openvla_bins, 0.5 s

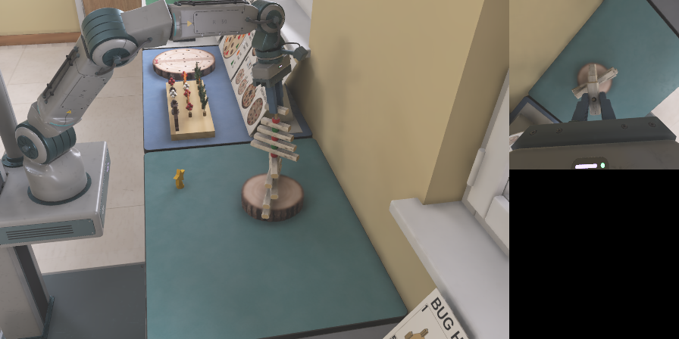R 55 -160 1221, 13 85 51, -52 49 -70, 20. Camera 910, 2 -81 -59

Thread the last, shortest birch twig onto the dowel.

128 137 135 128 128 128 74
